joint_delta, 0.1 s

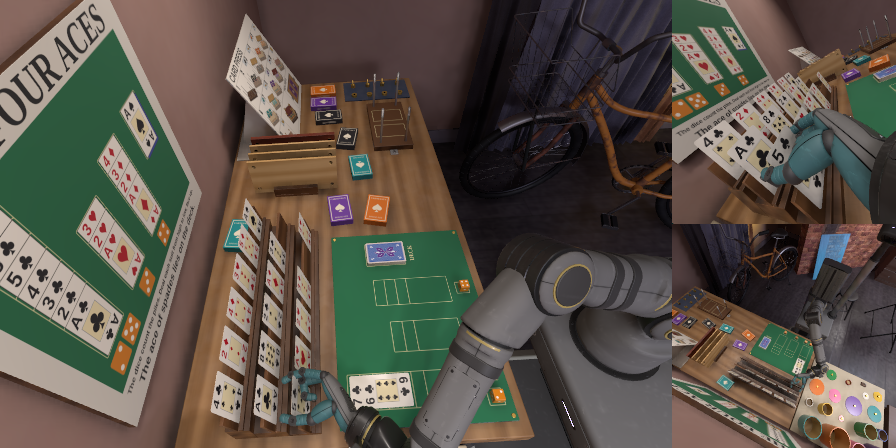R joints 4 60 39 88 51 -84 33, 659 82 910, 98 0 -21, 0 -100 0, 29, tips 12 10 105, 12 66 106, 5 37 58. Torso joints 494. Base. Camera 560 235 1524, 1 -64 -77, -100 4 -4

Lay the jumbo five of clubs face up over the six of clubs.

R535430544550576519422485t500503500i500497500m500500500 B500500500
